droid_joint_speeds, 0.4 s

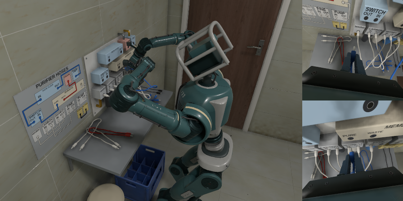R joints 132 46 -115 103 91 -67 51, 548 -207 1135, 57 4 -82, 10 -99 2, 13. L joints 128 29 -95 118 87 -80 83, 433 41 1156, 62 -10 -78, -15 -99 1, 13. Torso joints 375. Base. Camera -62 955 1763, 30 -78 -56, -93 -37 1

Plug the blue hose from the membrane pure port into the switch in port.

[-0.01, -0.01, 0.00, -0.01, -0.03, 0.02, 0.06, 1.00, 0.00, 0.00, 0.00, 0.00, 0.00, 0.00, 0.00, 1.00, 0.000, 0.000, 0.000, 0.000]
